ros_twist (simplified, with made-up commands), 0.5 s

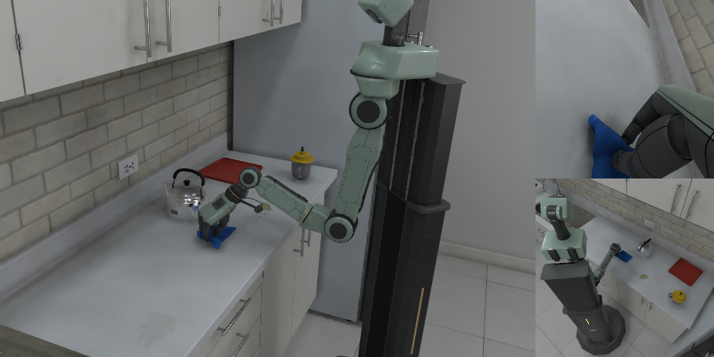R 501 -272 924, 7 -34 -94, 97 23 -1, 0, tips 20 45 148, 22 67 149, 8 54 78, -13 51 70. Base. Camera 938 1305 1832, -35 -85 -39, -93 36 4

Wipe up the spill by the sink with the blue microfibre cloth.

twist: {linear: {x: 0.000, y: 0.000, z: 0.000}, angular: {x: 0.00, y: 0.00, z: 0.00}}
gripper: {position: 0.032}
thumb: {thumb_x: 0.000, thumb_y: -0.057, thumb_z: 0.005}
index: {index_x: -0.007, index_y: 0.041, index_z: 0.005}
middle: {middle_x: -0.002, middle_y: -0.001, middle_z: 0.017}
ring: {ring_x: 0.000, ring_y: -0.004, ring_z: 0.012}
cmd_vel: {linear: {x: 0.000, y: 0.000}, angular: {z: 0.000}}
